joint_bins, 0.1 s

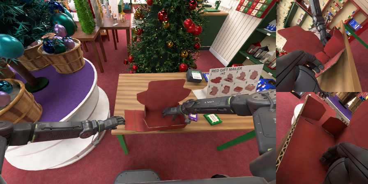R joints 78 48 -132 83 -20 17 84, 464 -235 14, 0 0 -100, 37 93 0, 50, tips 12 6 104, 18 70 105, 4 68 104, -11 73 102, -23 74 92. L joints 61 52 -117 102 61 15 -13, 407 101 52, 26 -39 -89, -27 85 -45, 52, tips 12 -7 105, 17 -71 105, 3 -72 105, -10 -72 102, -23 -74 92. Torso joints 802. Base. Head -3 49. Camera 127 -2 689, 66 -3 -75, -5 -100 0

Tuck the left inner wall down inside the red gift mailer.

128 128 128 128 128 128 128 109 128 125 128 128 131 128 128 129 128 128 128 128 128 128 128 132 121 120 118 121 137 142 164 128 128 128 128 128 128 128 128 128 128 128 128 128 128 128 128 128 128 128 128 128
